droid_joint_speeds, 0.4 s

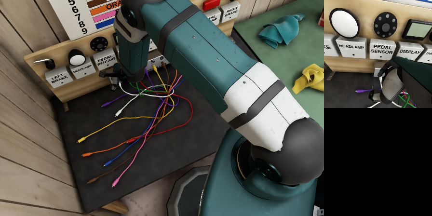R joints 25 69 97 -23 52, 608 -210 157, 37 36 -86, 42 -89 -19, 13, tips 17 27 106, 17 66 108, 6 44 74. Torso joints 935. Base. Camera 188 181 990, 21 -39 -90, -92 -39 -4

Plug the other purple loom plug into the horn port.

[-0.12, 0.47, -0.41, -0.27, -0.52, 0.87, 0.000, 0.000, 0.000, 0.000, 0.000, 0.000, 0.000, 0.000, 0.000, 0.000, 0.000, 0.000, 0.000]
